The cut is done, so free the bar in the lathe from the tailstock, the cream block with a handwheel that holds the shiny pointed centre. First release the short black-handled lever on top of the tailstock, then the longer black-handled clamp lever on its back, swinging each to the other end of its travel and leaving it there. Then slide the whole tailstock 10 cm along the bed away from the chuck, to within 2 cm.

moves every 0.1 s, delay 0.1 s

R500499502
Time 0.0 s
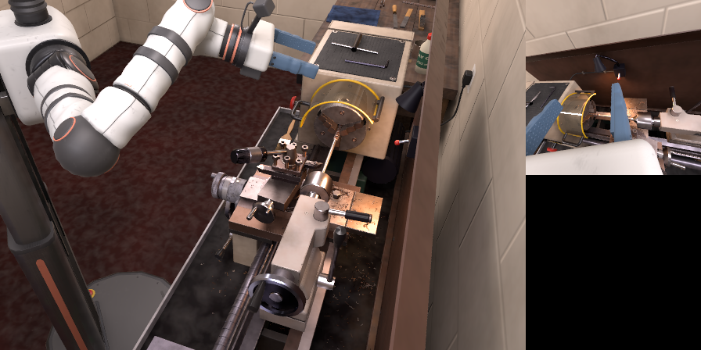C541 R526590426595529494496495400096e441593375

R500501500500500501500
R502508492500502506500e497491499
R503518480499506514500e496492500
R503524468500509521500e492480501
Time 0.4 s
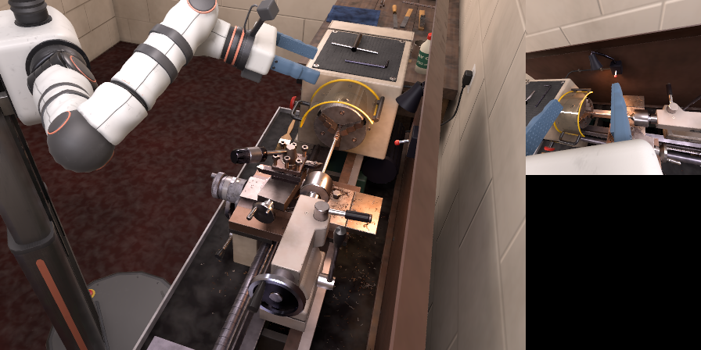C541 R527593423593536492494495400096e440591375

R501524461502511525500e489469504
R497515460505512525500
R495502466506512522500
R497490475507511517500
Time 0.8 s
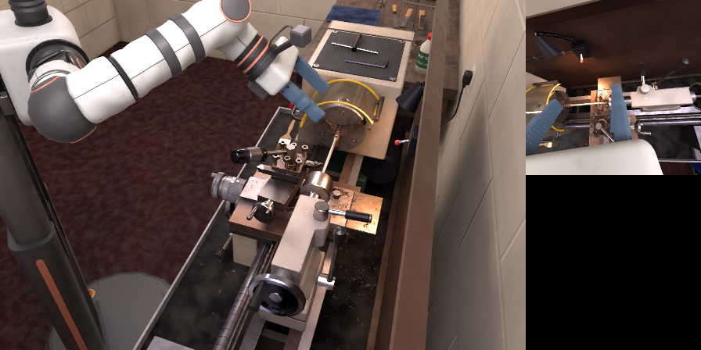C541 R527601406572567481479494402096e436579377

R500482486507509511500
R502480495506507506500
R503485500504504503500
R502493501
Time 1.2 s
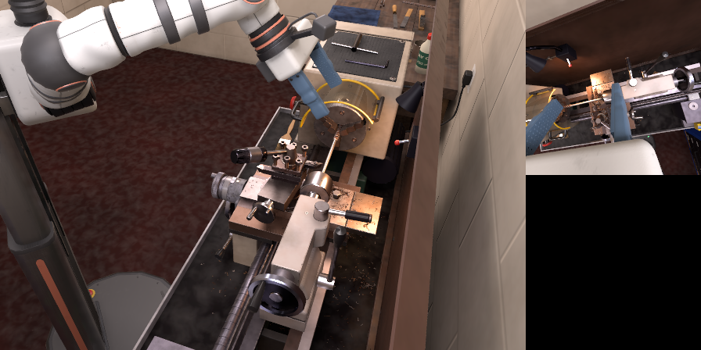C541 R527594400558579479468499405096e435565385

R500498501
hold
hold
hold
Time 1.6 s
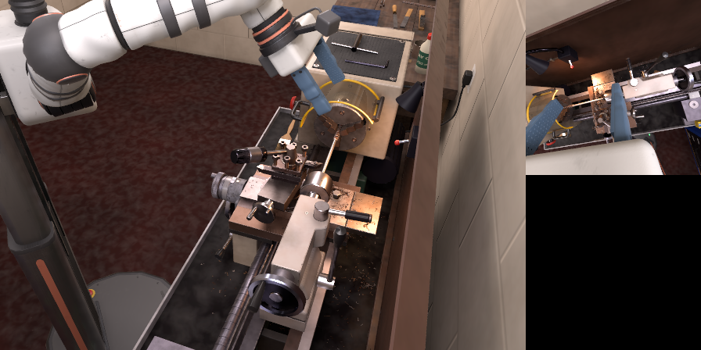C541 R528593400558579480467500405096e436563387

hold
hold
R498499502
hold
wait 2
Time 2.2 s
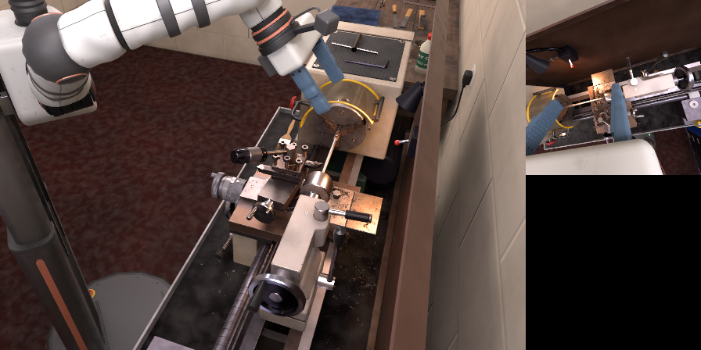C541 R527593400558579480467500405096e436563387

R500501501
R500505501e500507499
R499512501e500515499
R499519501e500521498
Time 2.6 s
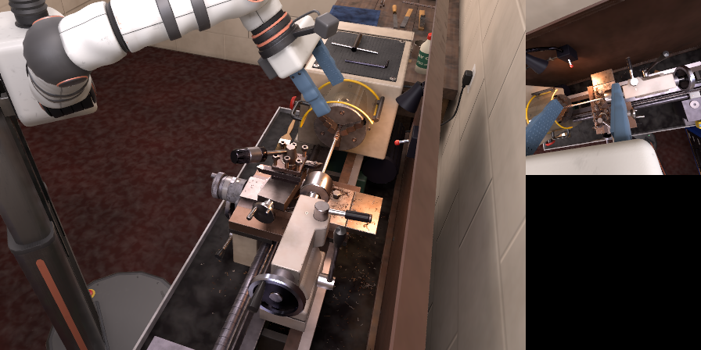C541 R527596400558579480467500405096e436566387

R499524501e501524497
R499524501e501524497
R499521501e501523498
R499519502e500522499
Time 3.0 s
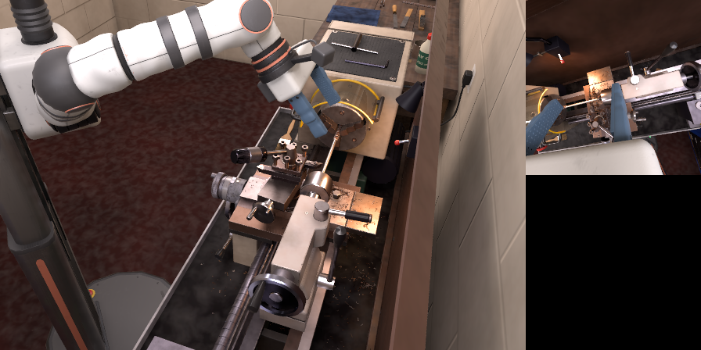C541 R527605400558579480468500405096e436573386

R499520502e500522499
R499519501e500521499
R500516501e500520500
R500511501e500516503
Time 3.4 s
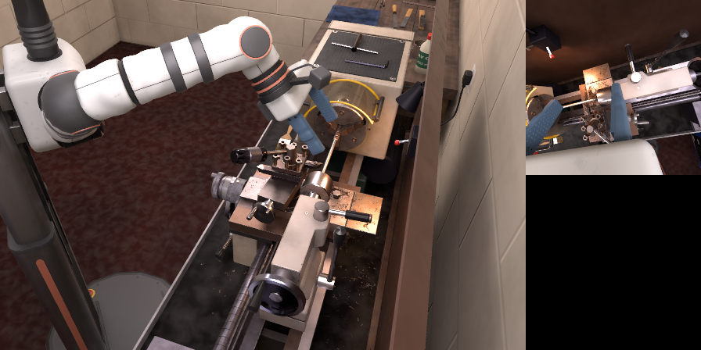C541 R527614400558579480468500405096e436582386

R499505501
hold
hold
hold
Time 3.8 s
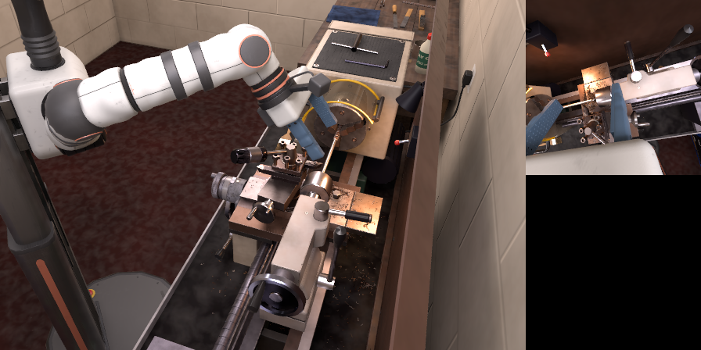C541 R527616400558579480467500405096e436586387

hold
R501499488500500500460
R503499474500500501460
R506502467500500502460
R508505466499501502460
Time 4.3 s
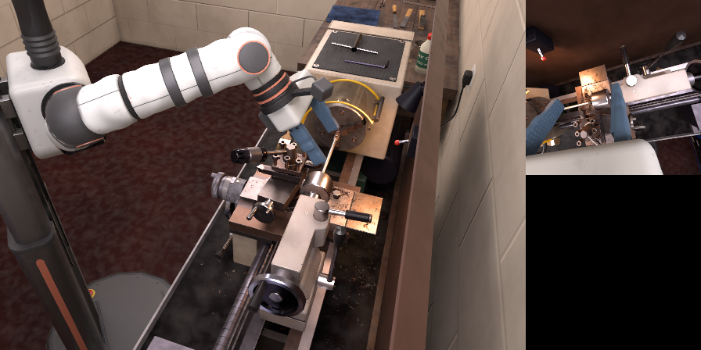C541 R528616395558579480468500405083e436589385

R510510470499501501460
R512514473499500501460
R513520477498500502472
R514525481
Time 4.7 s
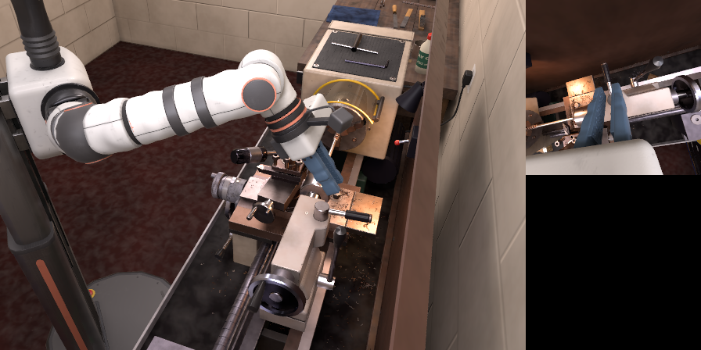C541 R533620380555581480467498405001e439594383

R514527488499501501500
R513527493
R512523501499500501500
R512518508
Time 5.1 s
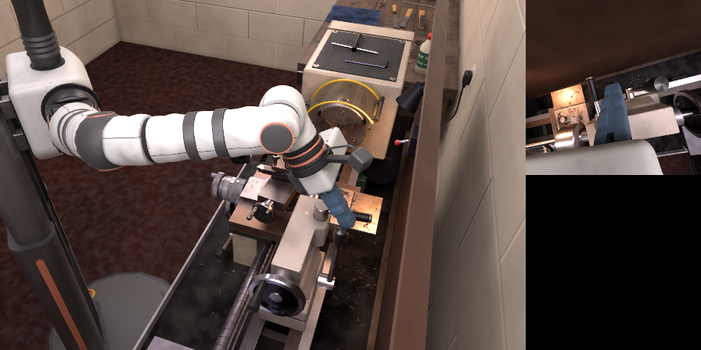C541 R539632374553582478467496406000e445598384

R511508513
R508500515
R507495517
R507494519
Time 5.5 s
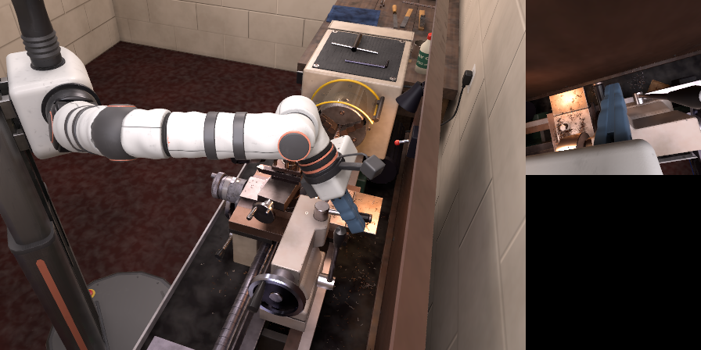C541 R544637378552582477466495406000e449596389

R506493528
R505492537
R500493538
R494496530
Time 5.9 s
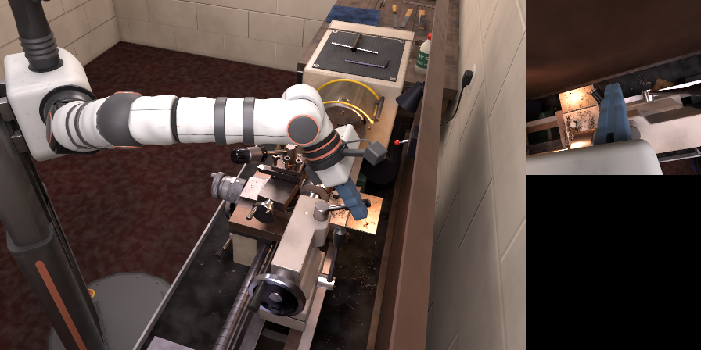C541 R547635386553582477467495406000e451592394

R490499518
R490501511
R492501506
hold
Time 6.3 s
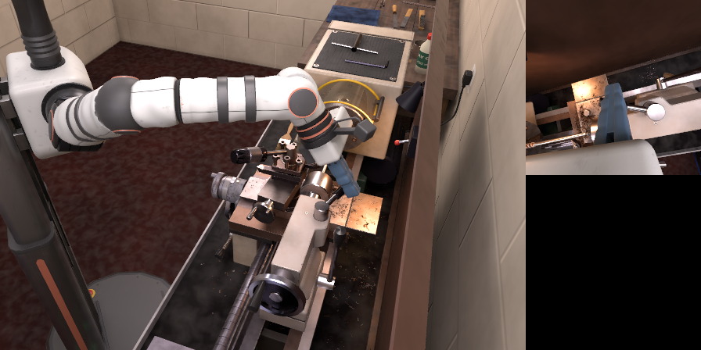C541 R544634396553582477467495406000e450589395

R497500503
hold
R498499499499500501500
R498494486497502503500
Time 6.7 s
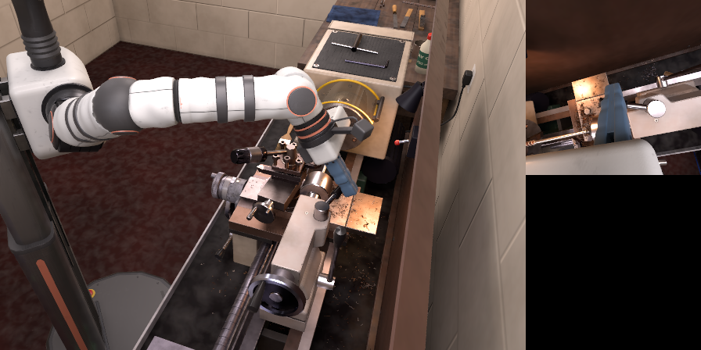C541 R544634396553582477467496406000e449589395

R497488470495504505500
R490486457494506506500
R482486452493506507500
R480489456493506506500
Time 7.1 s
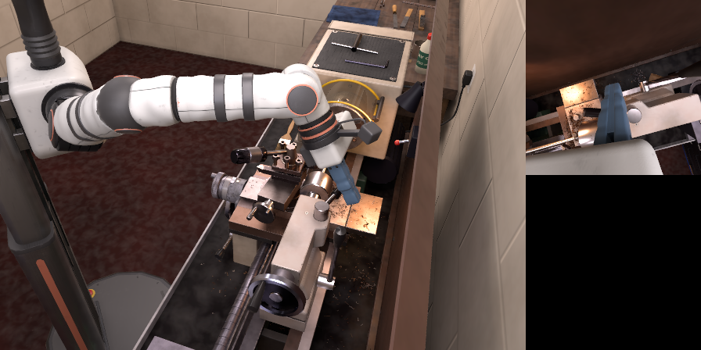C541 R541630382545583468461486409000e450590395

R483493464494505505500
R488496475
R492499483498502501500
R493500485499502501500
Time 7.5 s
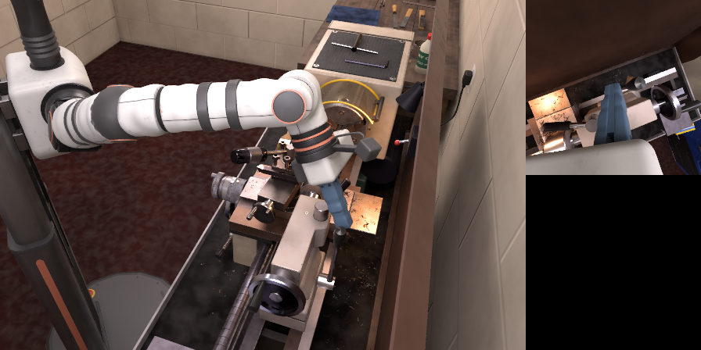C541 R535627368538584461458478412000e449591392

R492501484499501502500
R489504474497502502500
R485507463496503502500
R483512459497503503500
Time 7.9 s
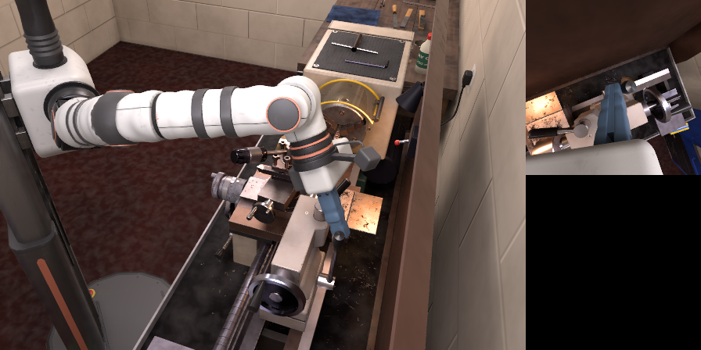C541 R534628363536584459457476413000e448593390

R485514462497503503500
R488517471496503503500
R490519477496503503500
R491521480497502502500
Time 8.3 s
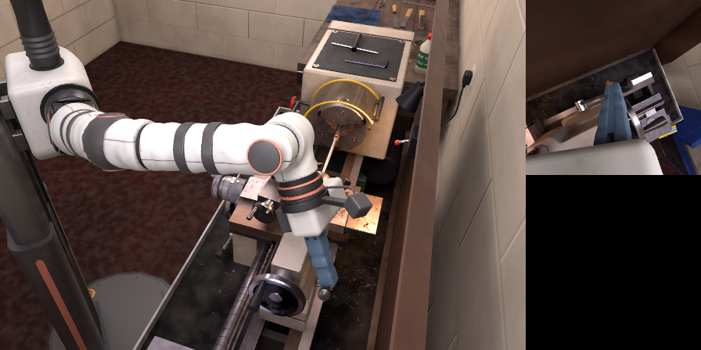C541 R527634346531583454454470416000e446599385

R492522481498502502500
R493519485
R495513491499501501500
R497506497
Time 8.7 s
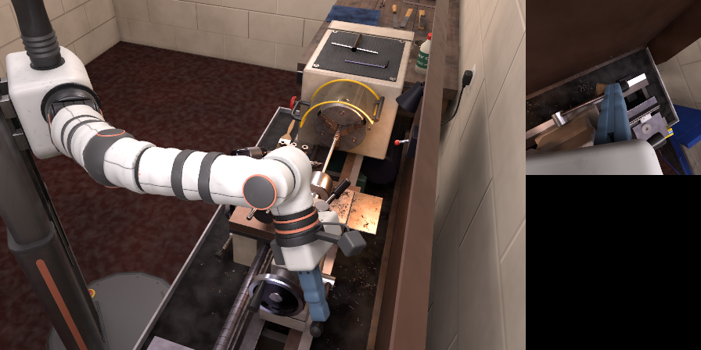C541 R525643338527583451453467418000e446605382

hold
hold
R498489505502499500500
R498475513503499500500
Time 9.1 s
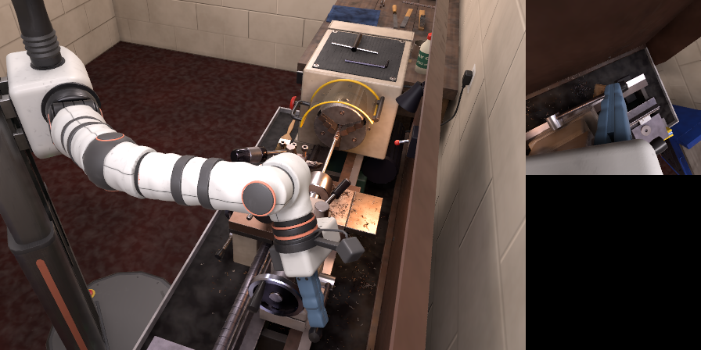C541 R524644337527582450453466419000e446606381

R497468527504498500500
R496468541506498500500
R496474549506498500500
R496482552506497501500
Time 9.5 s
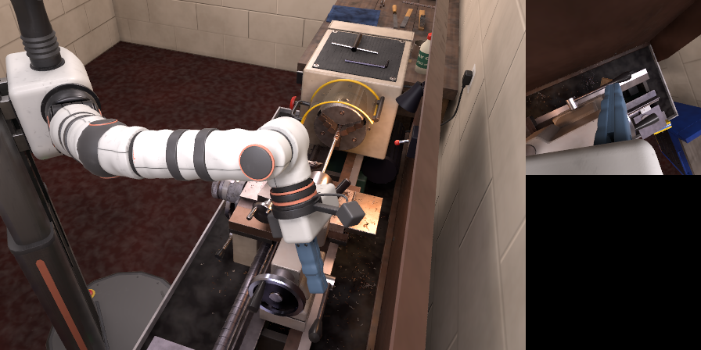C541 R524632347528585456455471415000e444599384

R495488553506497501500
R495491554507498500500
R495495555507498500500
R494499556506497500500
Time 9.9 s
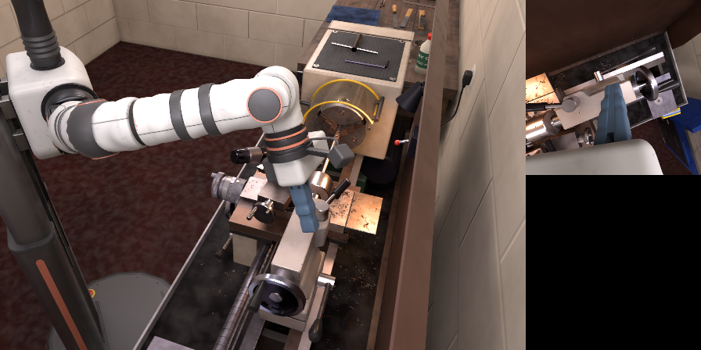C541 R522626370529589465459478412000e442592386

R495503556506497500500
R496507555506498501500
R498513549504498501500
R500518541502499500500
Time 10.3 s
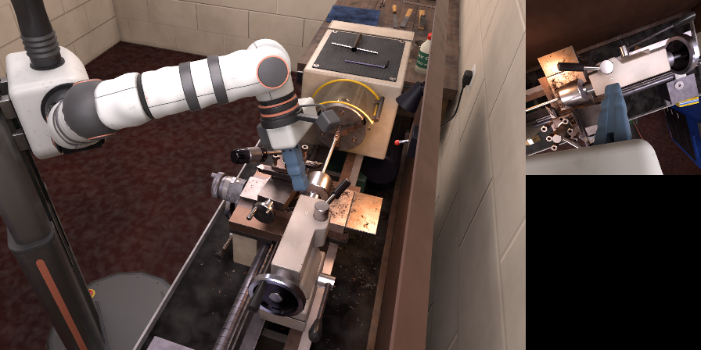C541 R520627393530592473462485409000e441586390

R502520525
R504519511
R505516503
R504514500
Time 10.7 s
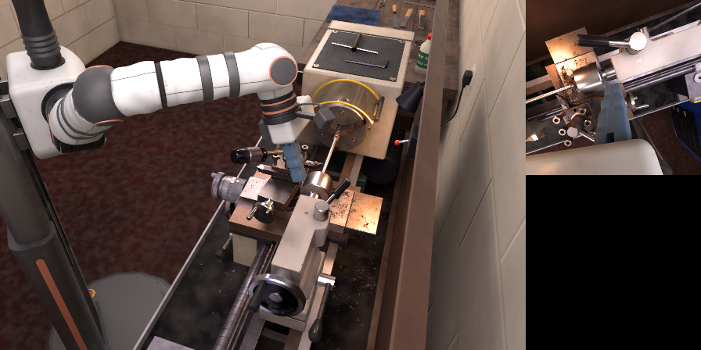C541 R521635405529592474462486408000e444585394

R503513500
R503511499
R500506496
R497502493
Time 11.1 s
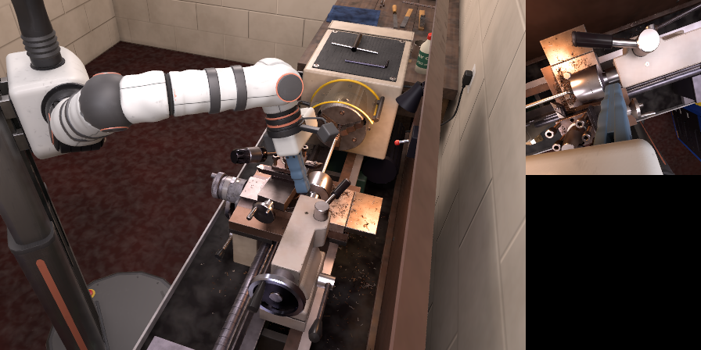C541 R523641404530592475463487408000e446587393

R496501491
R495501488
R493500483
R491500477497502501500
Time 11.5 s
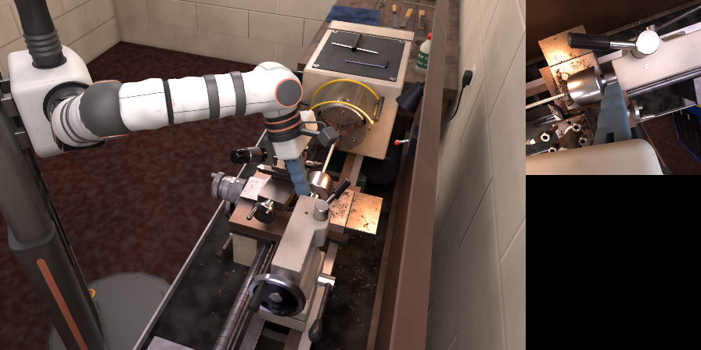C541 R523642403530592476463488408000e445590390

R488500469
R486500464495502502500
R485500461494503502500
R485500462494504502500
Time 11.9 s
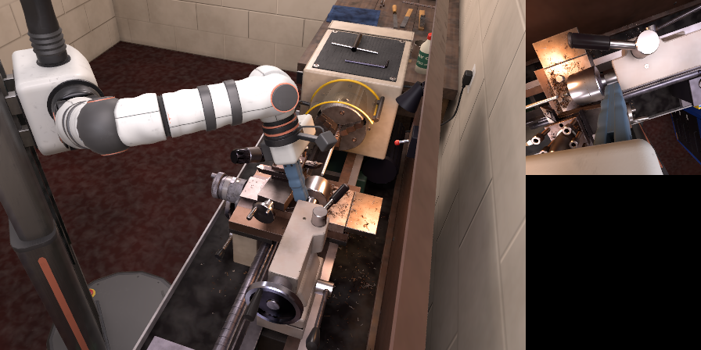C541 R521642397530592474463486408000e441597383

R486500464494503503500
R486499466494503503500
R486499466494504502500
R486499467494503502500
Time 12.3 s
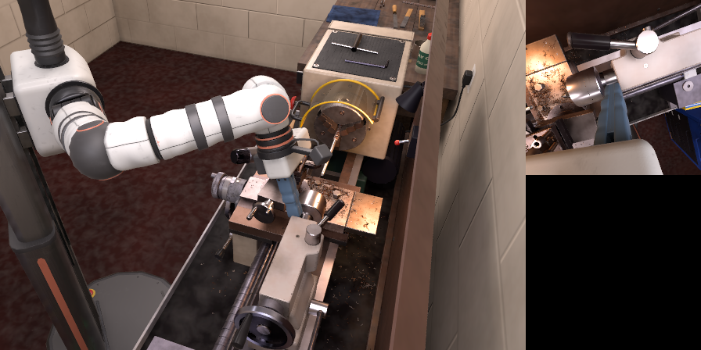C541 R518642389528591470462482409000e440602379

R486499467494503502500
R487498468494504502500
R489498474
hold
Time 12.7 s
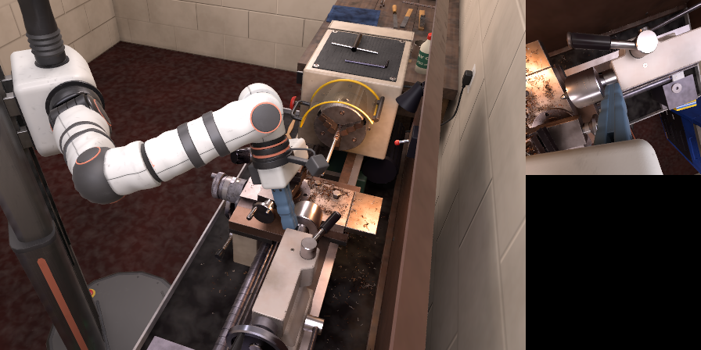C541 R516642381526591467460479411000e440611376

R493498485496502501500
R493498487
hold
hold
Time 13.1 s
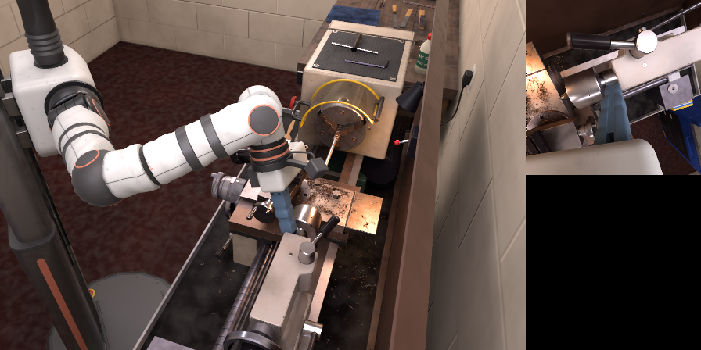C541 R515642380525590466460477411000e440611376

R494495491
R494492496
R492487498
R490482499
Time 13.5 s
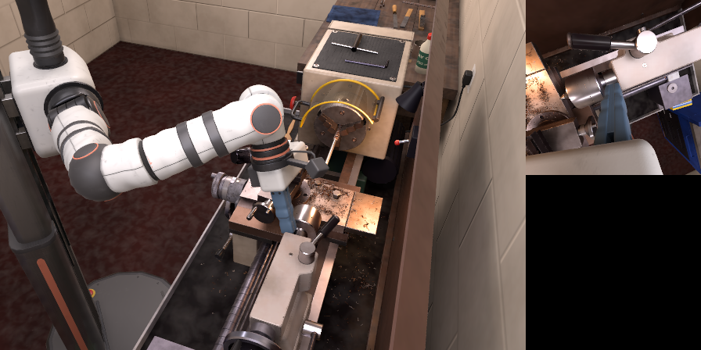C541 R515641380525591465460477411000e440607377

R488477500
R490475507498500500540
R495470514499500500540
R499465519499500500540
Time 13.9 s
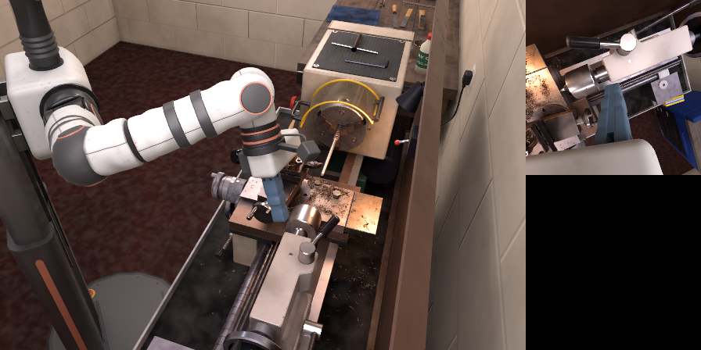C541 R511633380525590463459475412001e437598379

R502467519499500500540
R502473517500500500540
R501484510501500500540
R500495502
